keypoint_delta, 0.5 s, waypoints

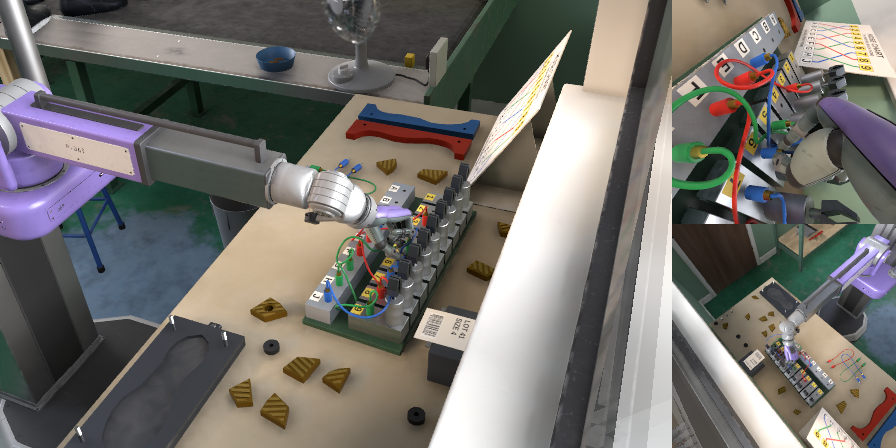R 82 883 1044, 36 90 -22, 55 -1 84, 0, tips 15 44 120, 16 63 122, 7 35 76, -8 29 64, -17 31 57. Base. Camera 962, -3 61 79, 100 4 0

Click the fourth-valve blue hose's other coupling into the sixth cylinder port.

R500510499499501499499501499t501503499i501496499m500499503r499501506l501501507 B500500500
